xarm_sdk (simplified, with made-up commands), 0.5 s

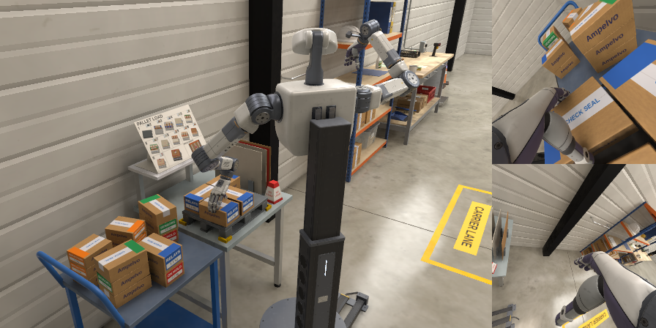R 490 -427 795, 0 0 -100, 100 0 0, 96, tips 15 -12 123, 21 106 124, 4 106 125, -13 107 122, -28 104 102. L 365 344 152, -4 -5 -100, 62 -79 2, 96, tips 16 17 121, 21 -112 120, 4 -110 124, -12 -110 120, -28 -104 102. Base. Camera -1412 716 1202, 87 -26 -41, -28 -96 -1
right.set_servo_cartesian([490.0, -427.4, 795.2, -179.9, 0.0, 90.0])
right.set_gripper_position(850)
right.move_thumb(14.9, -12.0, 123.1)
right.move_index(21.1, 105.6, 124.2)
right.move_middle(3.9, 106.3, 125.3)
right.move_ring(-12.5, 106.7, 121.6)
right.move_little(-28.1, 104.4, 102.2)
left.set_servo_cartesian([365.4, 343.8, 152.1, 179.0, 3.7, 37.9])
left.set_gripper_position(850)
left.move_thumb(15.9, 16.6, 120.9)
left.move_index(21.5, -111.7, 120.4)
left.move_middle(4.2, -110.0, 124.3)
left.move_ring(-12.2, -109.7, 120.2)
left.move_little(-28.2, -104.1, 102.4)
base.move(0.0, 0.0, 0.0)

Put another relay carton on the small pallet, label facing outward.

right.set_servo_cartesian([488.9, -428.3, 795.3, -180.0, 0.0, 90.0])
left.set_servo_cartesian([365.5, 343.4, 146.8, 179.0, 3.6, 37.9])
left.move_thumb(15.7, 21.7, 117.5)
left.move_index(21.8, -116.1, 117.3)
left.move_middle(4.1, -115.3, 121.0)
left.move_ring(-12.2, -114.9, 116.6)
left.move_little(-28.1, -109.0, 98.5)
base.move(0.0, -0.1, 0.0)
